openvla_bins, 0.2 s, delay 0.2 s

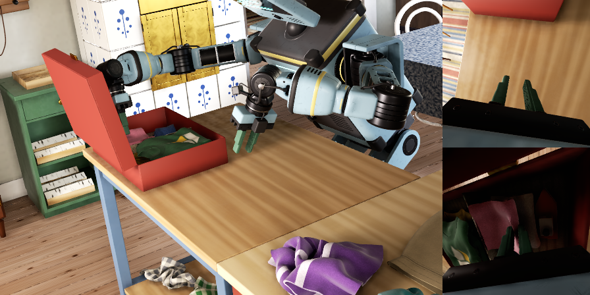R -320 -53 2138, 25 97 2, -44 10 89, 10. L 59 0 1739, -27 81 51, 86 -4 51, 29. Base. Camera 791, -11 -92 -38

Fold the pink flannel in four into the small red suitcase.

126 128 131 130 128 129 13 128 128 128 128 128 128 67 128 128 128
